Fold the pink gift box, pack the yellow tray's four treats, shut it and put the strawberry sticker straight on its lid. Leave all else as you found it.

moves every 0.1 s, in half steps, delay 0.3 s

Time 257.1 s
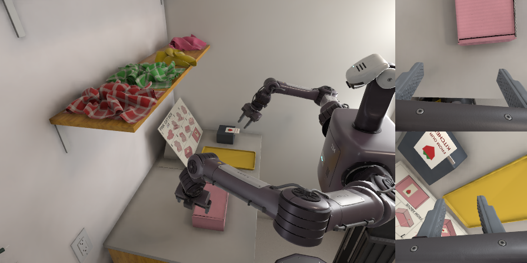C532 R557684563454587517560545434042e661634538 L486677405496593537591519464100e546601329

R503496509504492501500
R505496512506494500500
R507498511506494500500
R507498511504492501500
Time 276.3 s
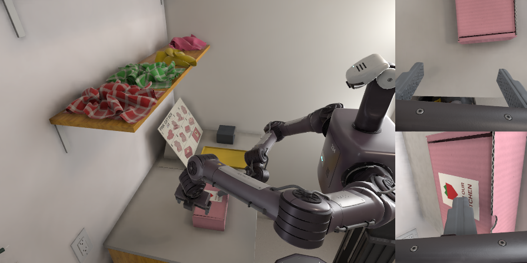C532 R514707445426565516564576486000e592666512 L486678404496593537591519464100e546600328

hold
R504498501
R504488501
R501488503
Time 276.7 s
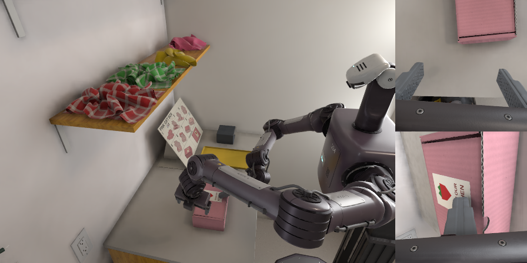C532 R514709445425565517563576486000e591664513 L486678404496593537592519464100e546600328

hold
hold
hold
hold
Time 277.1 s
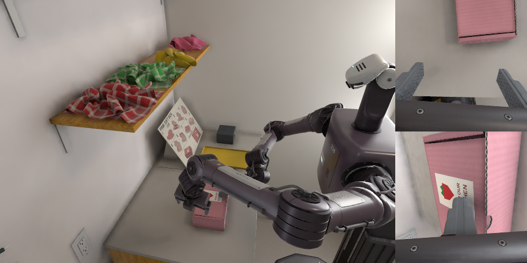C532 R514708445426565517564576486000e592666512 L486678404496593537592519464100e546600328

R503498499e486488498
Re472474495
Re464462495
Re462456494
Re460450493
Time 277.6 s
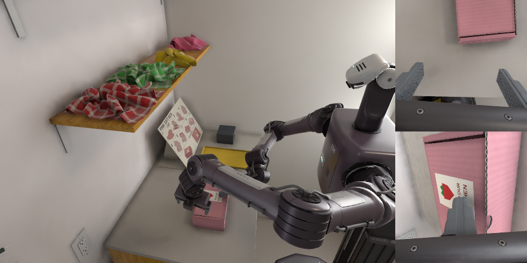C532 R514708445426565517564576486000e591665512 L486678404496593537592519464100e546600328

Re459444491
Re461438490
Re464434488
Re465430484
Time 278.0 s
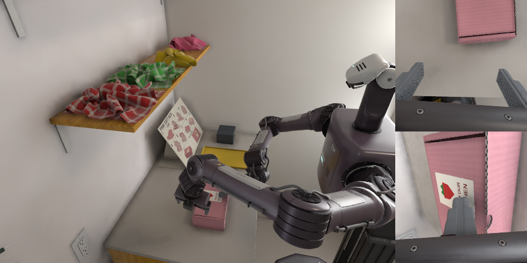C532 R514708445426565516563576486000e583656510 L486678404496593537592519464100e546600328

Re466428481
Re471426474
Re472422470
Re474422464
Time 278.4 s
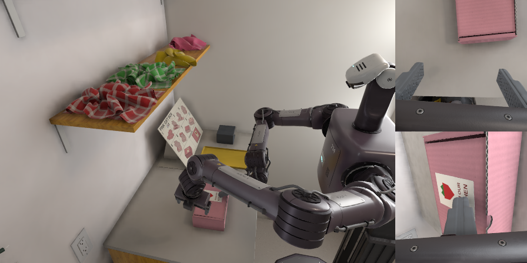C532 R514708445426565517563576486000e575642507 L486678404496593537592519464100e546600328

Re478424457
R504488501498500499540e487424462
R506454506499500497540e503434490
R515426518500500494540e521432519
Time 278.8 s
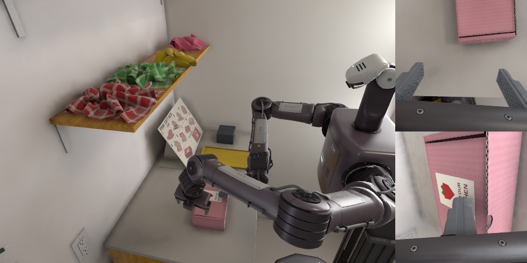C532 R514708445426565517563576486000e569625500 L486678404496593537592519464100e546600328

R536424550496500486540e548432560
R557434577495500477540
R565442591494500473540
R567450591492500472532
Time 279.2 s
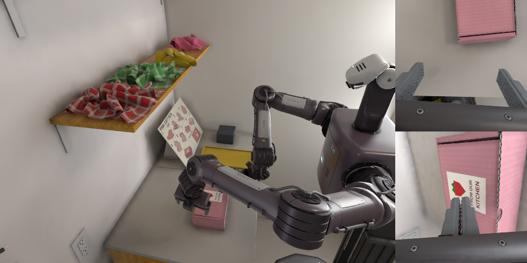C532 R515699447427567516565574486009e570609497 L486678404496593537592519464100e546600328

R559458578493500475500
R545466561496500480500
R526482531497500489500
R508496509
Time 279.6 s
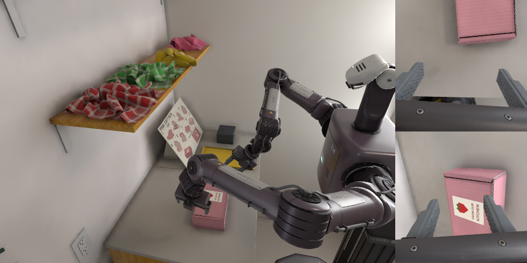C532 R528686466441580513578560483066e590599520 L486678404496593537591519464100e546600328

hold
hold
hold
R504498499
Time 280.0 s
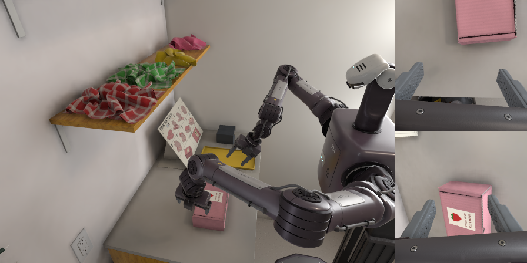C532 R534681474449585511583552481070e601599529 L486678404496593537592519464100e546600328

hold
hold
hold
hold
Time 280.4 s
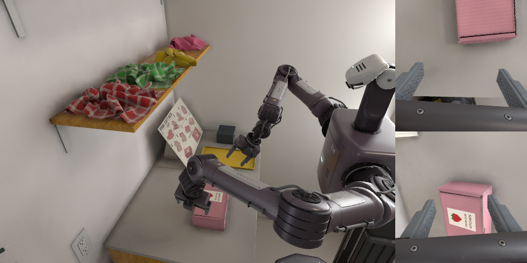C532 R534682474449585511583552481070e601599529 L486678404496593537592519464100e546600328

hold
hold
hold
hold
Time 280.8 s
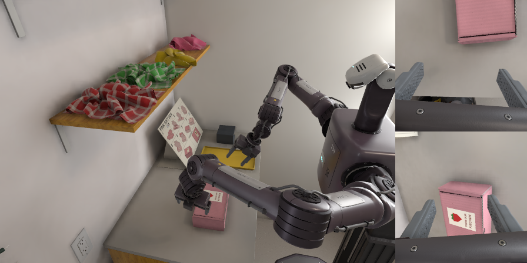C532 R534681474449585511583552481070e601599529 L486678404496593537592519464100e546600328

hold
hold
hold
hold
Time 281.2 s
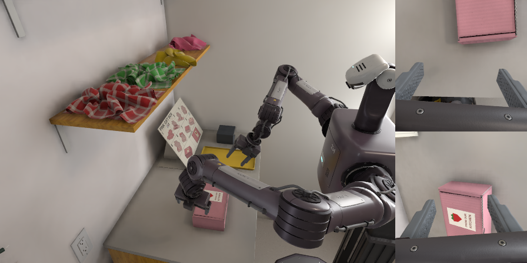C532 R534681474449585511583552481070e601599529 L486678404496593537592519464100e546600328

done
